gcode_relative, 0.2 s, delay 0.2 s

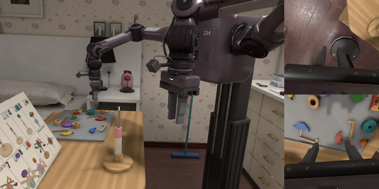R 449 -487 150, 0 0 -100, -17 -99 0, 67. L 457 279 308, 0 0 -100, 0 -100 0, 26. Base. Camera 824 745 520, -47 -85 -25, -88 48 4

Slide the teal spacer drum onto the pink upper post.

T1 G91 G1 X-4.0 Y-42.1 Z-19.1 A-0.2 B0.1 C-5.4 S66.5
